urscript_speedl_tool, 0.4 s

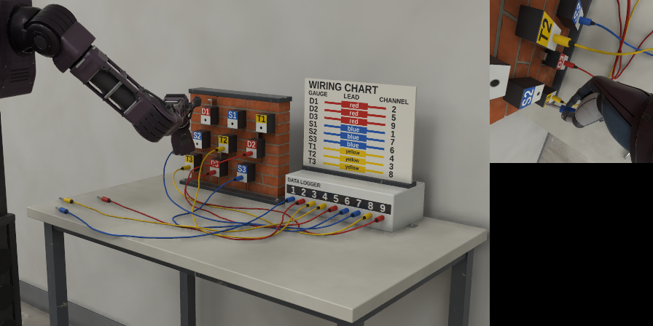R -188 416 2104, -29 36 89, 43 87 -22, 2, tips 13 28 104, 14 49 105, 6 38 53, -8 36 47, -19 35 43. Base. Camera 561, 0 22 98, 100 0 0

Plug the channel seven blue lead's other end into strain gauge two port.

speedl(in_tool([0.012, 0.006, 0.009, -0.02, 0.10, 0.21]), a=5)
rq_move(255)
set_thumb([0.000, -0.011, 0.005])
set_index([-0.002, 0.015, 0.007])
set_middle([0.000, 0.000, 0.000])
set_ring([0.000, 0.000, 0.000])
set_little([0.000, 0.000, 0.000])
set_base([0.000, 0.000, 0.000])
